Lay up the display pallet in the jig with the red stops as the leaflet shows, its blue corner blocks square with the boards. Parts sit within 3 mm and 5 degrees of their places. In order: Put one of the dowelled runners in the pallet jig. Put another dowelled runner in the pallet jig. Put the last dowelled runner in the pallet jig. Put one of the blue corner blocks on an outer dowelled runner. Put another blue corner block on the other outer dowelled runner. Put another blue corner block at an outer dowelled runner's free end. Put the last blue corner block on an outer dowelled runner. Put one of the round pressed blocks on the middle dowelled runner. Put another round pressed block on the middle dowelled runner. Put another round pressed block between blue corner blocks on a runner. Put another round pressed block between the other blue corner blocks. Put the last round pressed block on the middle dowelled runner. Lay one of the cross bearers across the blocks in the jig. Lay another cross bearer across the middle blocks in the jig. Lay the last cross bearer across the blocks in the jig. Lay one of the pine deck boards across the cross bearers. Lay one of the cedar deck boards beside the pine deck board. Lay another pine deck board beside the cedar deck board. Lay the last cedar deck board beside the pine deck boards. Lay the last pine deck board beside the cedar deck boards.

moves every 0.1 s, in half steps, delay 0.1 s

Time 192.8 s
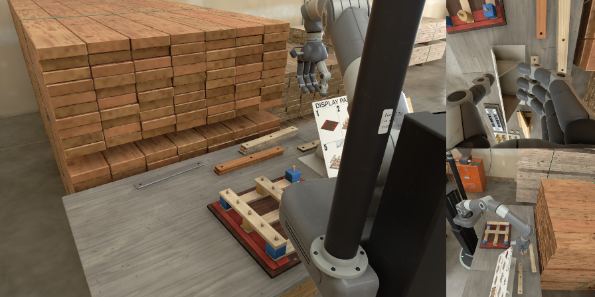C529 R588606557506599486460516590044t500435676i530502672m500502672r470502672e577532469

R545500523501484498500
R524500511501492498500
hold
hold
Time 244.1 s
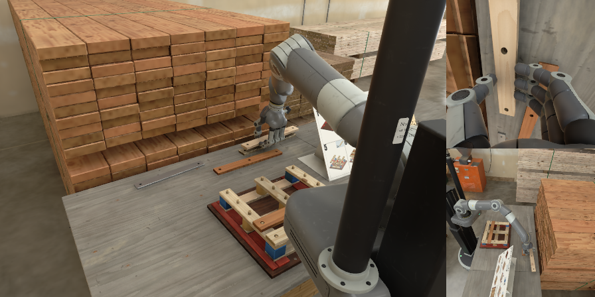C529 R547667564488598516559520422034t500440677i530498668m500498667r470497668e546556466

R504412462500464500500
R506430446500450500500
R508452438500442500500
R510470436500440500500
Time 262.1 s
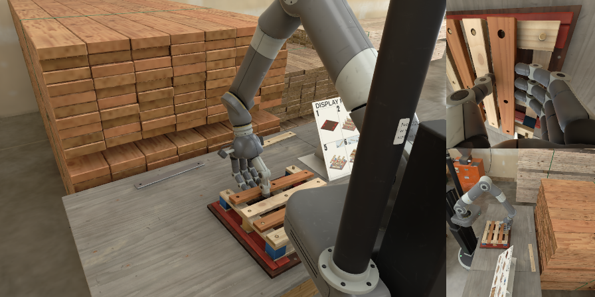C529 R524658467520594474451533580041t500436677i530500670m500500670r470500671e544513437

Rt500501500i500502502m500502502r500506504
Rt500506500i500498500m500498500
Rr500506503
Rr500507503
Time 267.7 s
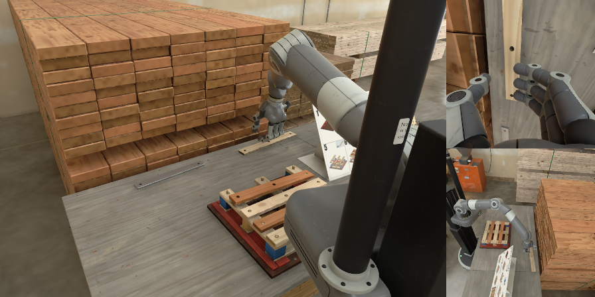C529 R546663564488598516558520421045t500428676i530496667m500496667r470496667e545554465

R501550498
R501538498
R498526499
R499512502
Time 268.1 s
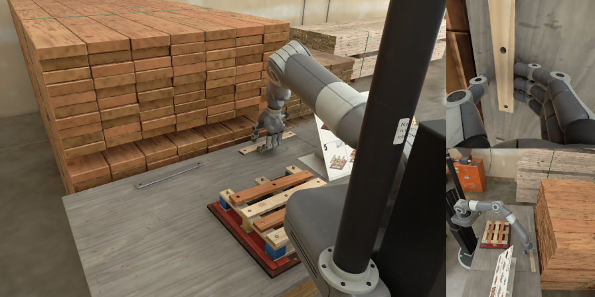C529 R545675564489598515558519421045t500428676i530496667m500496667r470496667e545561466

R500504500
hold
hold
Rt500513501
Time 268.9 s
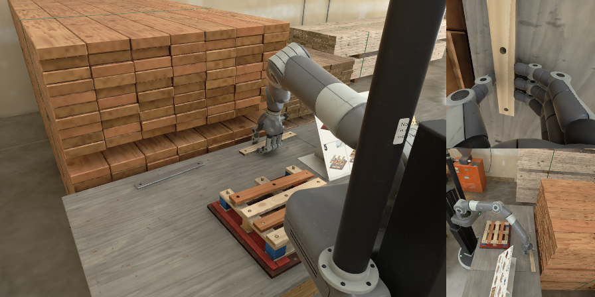C529 R545677564488598516558520421035t500439677i530497668m500497668r470497668e545561467

Rt500519499i500497499m500497498r500497498
Rt500519499i500495498m500495497r500494497
Rt500519499i500493497m500492496r500492496
Ri500492496
Rm500492495
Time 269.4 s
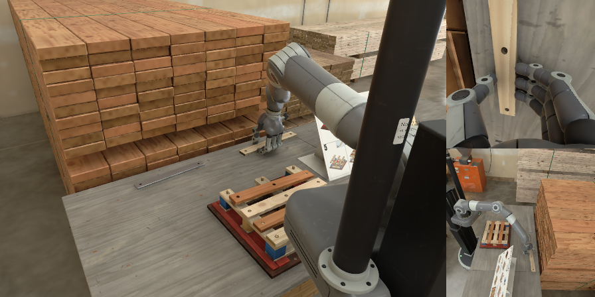C529 R545676564488598516558520421034t500441677i530498668m500498668r470498668e545561467

hold
hold
R500482500
R500458500
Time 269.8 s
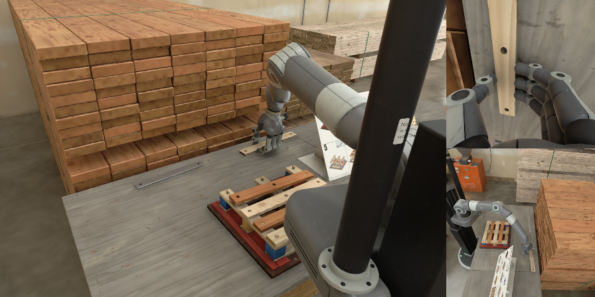C529 R545677564488598516558519421034t500441677i530497668m500498668r470498668e545561467

R501428498500496500500
R502410489500490500500
R505406472500476500500
R507414454500460500500
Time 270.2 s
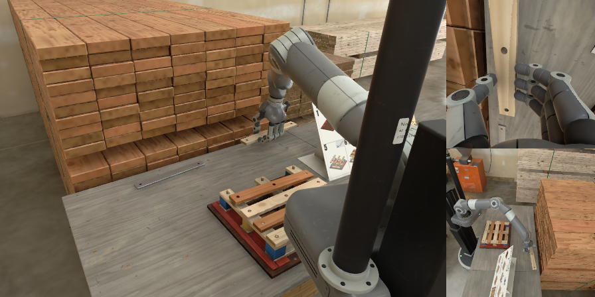C529 R545660562487598515563520425034t500441677i530498668m500498668r470498668e545551464

R509434444500450500500
R512458440500446500500
R510478439499444502500
R508488438499442502500
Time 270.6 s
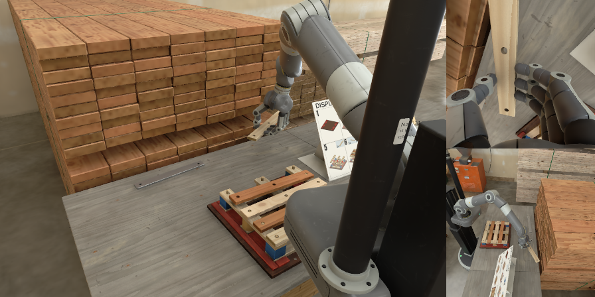C529 R547648549482598511586521454034t500441677i530498668m500498668r470498668e549533457

R511494437499442502500
R510498439499444502500
R509500441499444502500
R508500442499442502500
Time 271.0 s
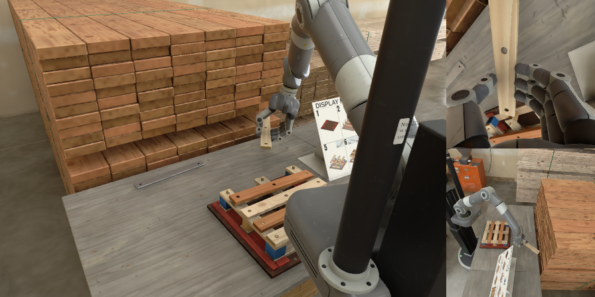C529 R549647537479598503597522490034t500441677i530498668m500498668r470498668e556524453

R504500445499442502500
R502498448501444503500
R501500452499444502500
R500500454499444502500
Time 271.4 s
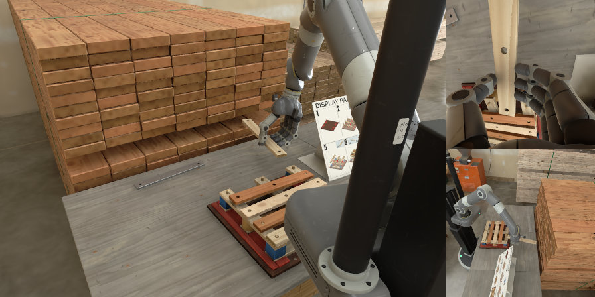C529 R550646523478597493590523538034t500441677i530498668m500498668r470498668e561519450

R498500457498444503500
R495500461496444502500
R493500464497444501500
R492500466499446502500
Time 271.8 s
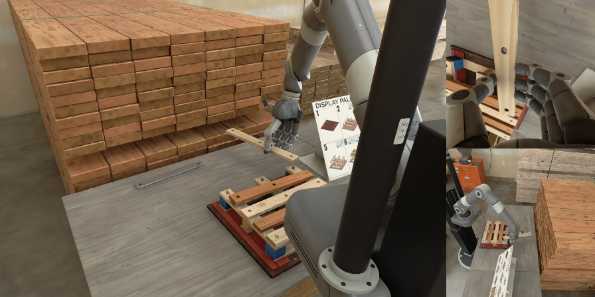C529 R550647514482597483565524572034t500441677i530498668m500498668r470498668e564517449

R491500467499446502500
R490500469497444501500
R485498473497444501500
R484500474497444501500
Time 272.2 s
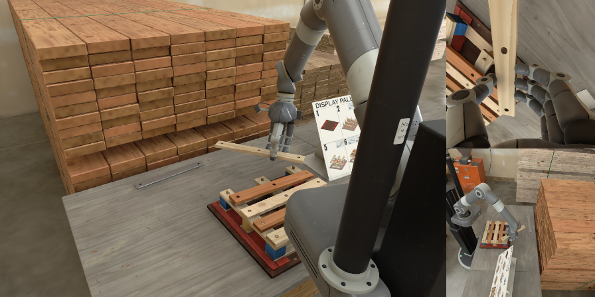C529 R548647507489597477533525591034t500441677i530498668m500498668r470498668e564516448

R485500475497444501500
R485502475497446501500
R482504476497446501500
R482508476497446501500
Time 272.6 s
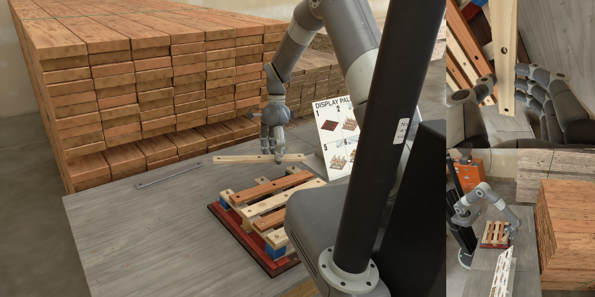C529 R544647501501596473486527595034t500441677i530498668m500498668r470498668e562515447

R484512477497452501500
R489514480498460499500
R491520484500470500500
R495524489500480500500
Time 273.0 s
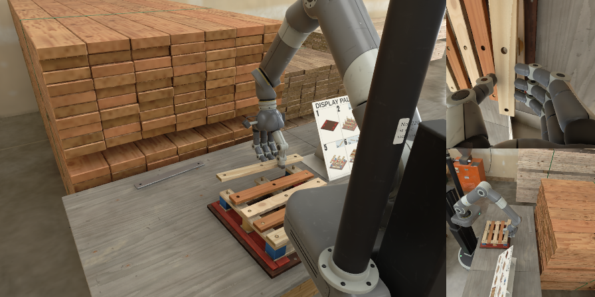C529 R541650496511596474454528584034t500441677i530498668m500498668r470498668e558516446

R498516496498490499500
hold
R500500500499500502500
hold
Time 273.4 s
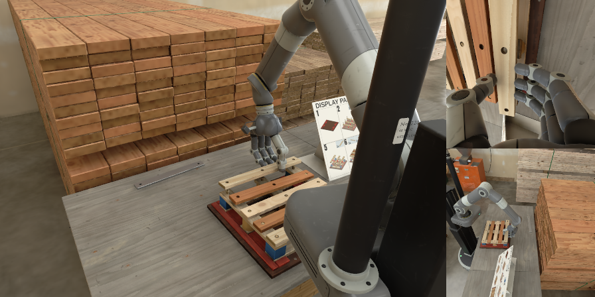C529 R541653495513596474448529581034t500441677i530498668m500498668r470498668e557517447

hold
hold
R500504500
R500508500501502498500
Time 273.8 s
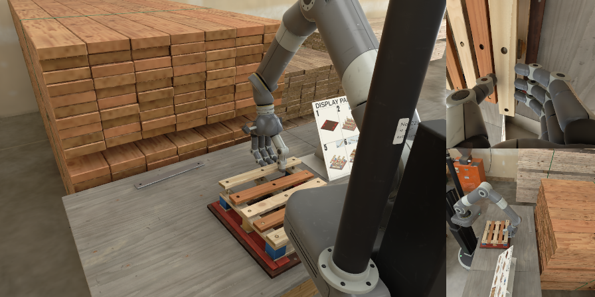C529 R541653495512596474448529581034t500441677i530498668m500498668r470498668e557517447

R500510500
R500510500499502497500
R500508500
R500508500
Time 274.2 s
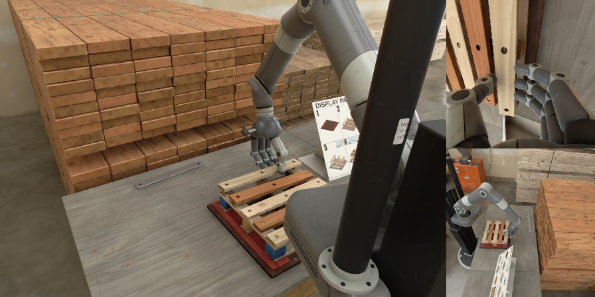C529 R541655495513596474450529581034t500441677i530498668m500498668r470498668e556518448

R501508498
R501506498
R500506500
R500506500
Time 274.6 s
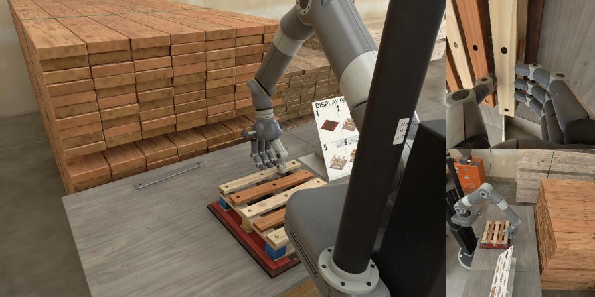C529 R541657495514596474450529581034t500441677i530498668m500498668r470498668e556519449

R500506500
hold
hold
hold
Rt500493500i500506504m500506504r500506504
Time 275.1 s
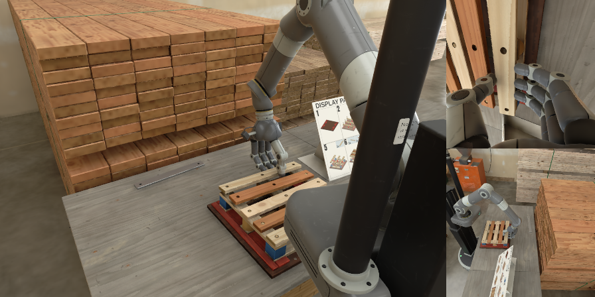C529 R541658495514595474450530581034t500440677i530497668m500497667r470498668e556520450

Rt500489499i500508504m500508504r500508504
Rt500487499i500509505m500509505r500509505
Rt500487498r500506504
Ri500501502m500501502r500501502
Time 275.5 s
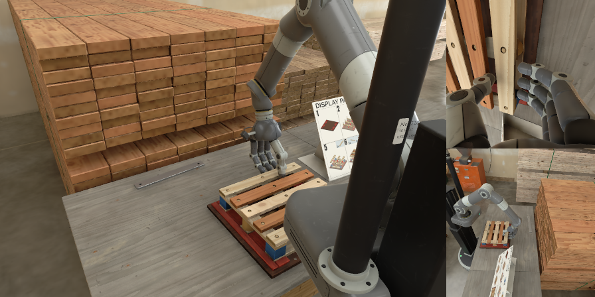C529 R541658495513596474450529581047t500435677i530505672m500505672r470505672e556520450

Rt500492498i500498500m500498500r500498500
Rt500495499r500497499
Rt500498499
Rt500501500
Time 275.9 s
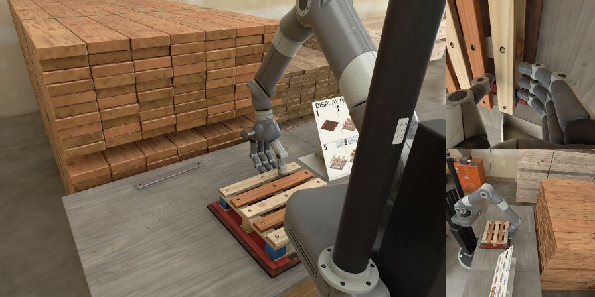C529 R541658496513596474450529581048t500434677i530504673m500504673r470504673e556520450

Rt500503500i500499500m500499500
Rt500504501
Rt500504501
R500498500
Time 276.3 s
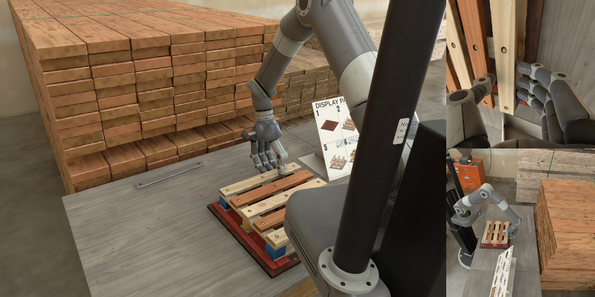C529 R541658495514596474450529581043t500437677i530503673m500504672r470504673e556520450

R500486500t500501500m500500501
R500470500t500500499i500501501
R501452498t500500499r500500501
R500438500t500500499
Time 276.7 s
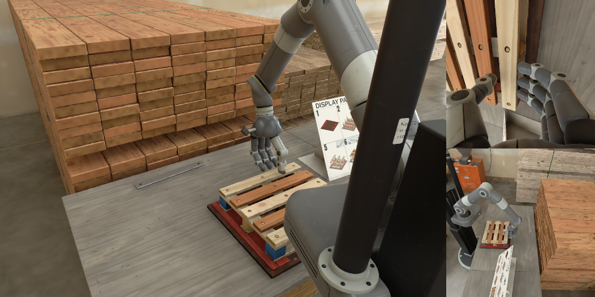C529 R541653495513596474450529582042t500439677i530504673m500504673r470504673e556518448

R500424500
R500418500
R500424500
R500434500
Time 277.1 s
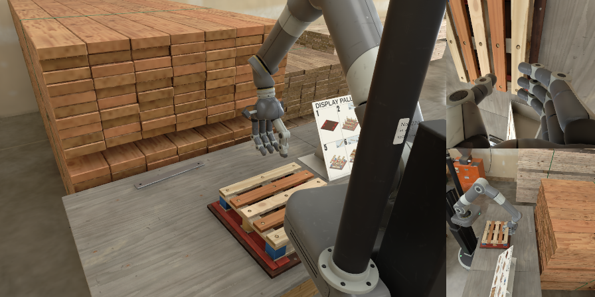C529 R541636495513596474450529582041t500439676i530504674m500504673r470504674e559510441

R500448500
R500460500
R500478500
hold
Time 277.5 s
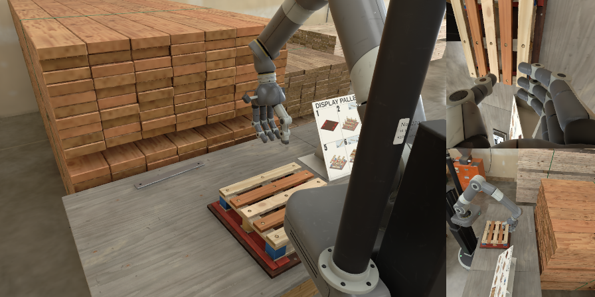C529 R541625495513596474450529582041t500439676i530504674m500504673r470504674e560505435

hold
hold
hold
hold
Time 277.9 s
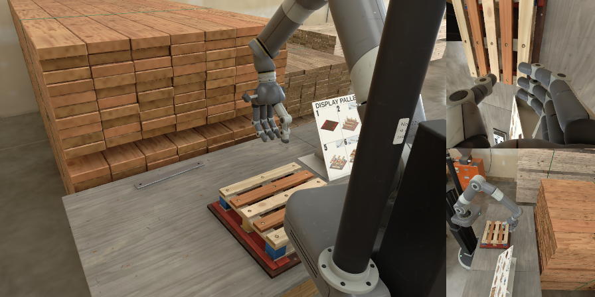C529 R541625495513596474450529581041t500439676i530504674m500504673r470504674e560505435

hold
hold
hold
hold
